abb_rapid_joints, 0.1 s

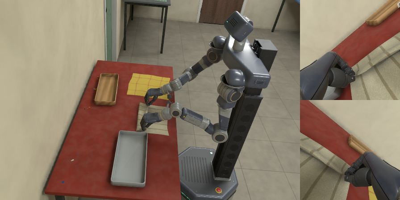R joints 40 36 -95 105 -13 -75 67, 498 -64 28, 29 -1 -96, 96 -3 29, 0, tips 14 38 126, 20 50 125, 4 49 126, -12 47 121, -27 49 110. L joints 24 1 -30 109 -3 -56 5, 509 169 29, 29 -1 -96, -96 2 -29, 0, tips 14 -39 125, 19 -51 126, 2 -48 126, -13 -47 122, -27 -49 109. Torso joints 531. Base. Camera 520 1377 1135, -2 -80 -60, -100 -4 8
T_ROB_R: MoveAbsJ [40.5,35.8,-94.8,105.2,-12.6,-75.3,66.5], vmax, fine, tool0;
T_ROB_R: g_MoveTo 0.0;
T_ROB_R: Set_thumb [14.4,38.4,125.7];
T_ROB_R: Set_index [20.5,49.8,125.4];
T_ROB_R: Set_middle [4.1,49.1,126.1];
T_ROB_R: Set_ring [-12.4,46.9,121.4];
T_ROB_R: Set_little [-27.3,49.4,109.5];
T_ROB_L: MoveAbsJ [24.3,1.1,-29.5,109.4,-3.3,-56.3,4.6], vmax, fine, tool0;
T_ROB_L: g_MoveTo 0.0;
T_ROB_L: Set_thumb [13.8,-38.8,125.2];
T_ROB_L: Set_index [19.5,-51.1,125.8];
T_ROB_L: Set_middle [2.0,-47.7,125.7];
T_ROB_L: Set_ring [-12.8,-47.3,121.9];
T_ROB_L: Set_little [-27.2,-49.0,108.8];
Set_torso [530.6];
Set_base [0.0,0.0,0.0];

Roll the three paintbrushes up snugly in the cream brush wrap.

T_ROB_R: MoveAbsJ [40.7,35.4,-95.3,105.0,-12.9,-75.2,66.6], vmax, fine, tool0;
T_ROB_R: g_MoveTo 0.5;
T_ROB_R: Set_thumb [17.8,69.6,112.0];
T_ROB_R: Set_index [19.3,33.6,118.6];
T_ROB_R: Set_middle [4.8,40.8,121.3];
T_ROB_R: Set_ring [-12.4,47.4,121.1];
T_ROB_R: Set_little [-27.2,49.4,109.5];
T_ROB_L: MoveAbsJ [24.4,0.6,-29.4,109.4,-3.4,-55.9,4.4], vmax, fine, tool0;
T_ROB_L: Set_thumb [18.1,-68.1,112.6];
T_ROB_L: Set_index [19.5,-33.3,118.7];
T_ROB_L: Set_middle [4.3,-40.0,121.7];
T_ROB_L: Set_little [-27.0,-48.9,108.7];
Set_base [0.1,0.1,0.0];
